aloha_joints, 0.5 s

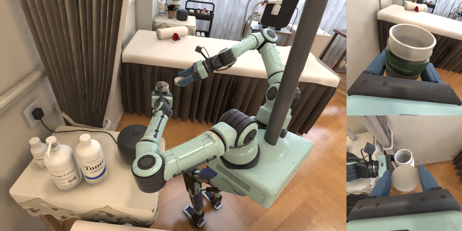R joints 34 47 91 136 64 -52 70, 304 85 187, 56 59 -58, 73 -69 0, 65. L joints 83 77 86 135 -147 20 -135, 375 141 75, 76 -59 -28, -62 -79 0, 73. Torso joints 246. Camera -259 677 648, 54 -54 -65, -65 -75 9
[1.444, 1.347, 1.504, 2.362, -2.563, 0.350, -2.348, 0.78, 0.599, 0.818, 1.596, 2.377, 1.121, -0.900, 1.224, 0.69, 0.246]

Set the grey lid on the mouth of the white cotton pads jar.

[1.444, 1.346, 1.505, 2.362, -2.562, 0.350, -2.347, 0.68, 0.447, 0.867, 1.473, 2.239, 1.094, -0.902, 1.191, 0.59, 0.246]
